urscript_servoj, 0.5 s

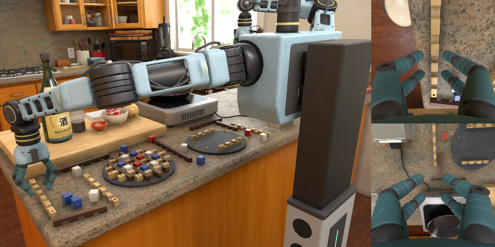R joints 147 56 -125 111 -58 95 136, 405 -248 323, 0 0 -100, 0 100 0, 28, tips 19 -22 132, 19 22 131, -19 22 131, -19 -22 131. L joints 76 80 -94 60 -83 74 -113, 406 635 46, 0 0 -100, -2 -100 0, 28, tips 19 22 131, 19 -22 131, -19 -22 131, -19 22 131. Torso joints 793. Base. Camera -426 784 469, 73 -61 -32, -65 -76 -2
servoj([2.5687, 0.9816, -2.1761, 1.9302, -1.0084, 1.6534, 2.3818]) # right
rq_move(192) # right
set_thumb([0.019, -0.022, 0.132]) # right
set_index([0.019, 0.022, 0.131]) # right
set_middle([-0.019, 0.022, 0.131]) # right
set_ring([-0.019, -0.022, 0.131]) # right
servoj([1.3349, 1.4020, -1.6384, 1.0432, -1.4505, 1.2909, -1.9652]) # left
rq_move(191) # left
set_thumb([0.019, 0.022, 0.131]) # left
set_index([0.019, -0.022, 0.131]) # left
set_middle([-0.019, -0.022, 0.131]) # left
set_ring([-0.019, 0.022, 0.131]) # left
set_torso([0.793])
set_base([0.000, 0.000, 0.0000])

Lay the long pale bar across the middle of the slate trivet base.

set_index([0.019, 0.023, 0.130]) # right
set_middle([-0.019, 0.023, 0.130]) # right
set_ring([-0.019, -0.023, 0.130]) # right
servoj([1.3014, 1.3911, -1.6494, 1.0422, -1.4348, 1.2496, -1.9599]) # left
rq_move(189) # left
set_ring([-0.019, 0.021, 0.131]) # left
set_base([0.000, 0.000, 0.0005])
